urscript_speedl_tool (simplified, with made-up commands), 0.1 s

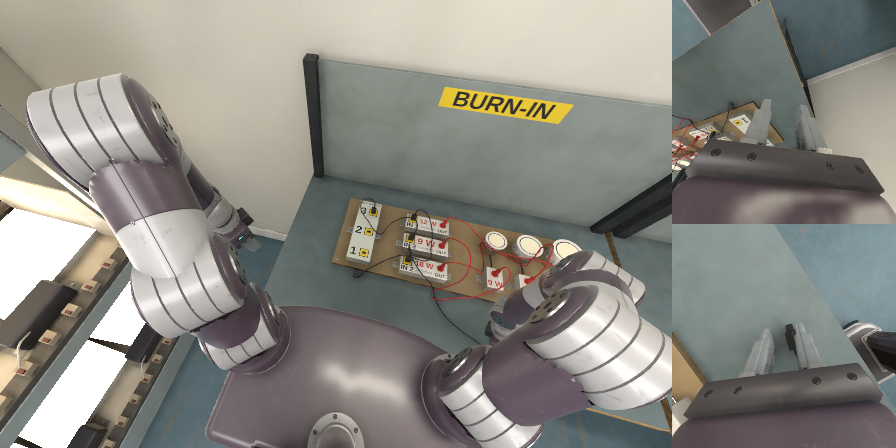R 490 852 104, 33 90 -28, -64 0 -77, 32. L -231 624 348, 16 98 14, -65 0 76, 36. Base. Camera 887, 0 84 54, 100 0 0

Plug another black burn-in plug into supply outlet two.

right: speedl(in_tool([0.000, 0.000, 0.000, 0.00, 0.00, 0.00]), a=5)
right: rq_move(169)
left: speedl(in_tool([0.000, 0.000, 0.000, 0.00, 0.00, 0.00]), a=5)
left: rq_move(158)
set_base([0.000, 0.000, 0.00])
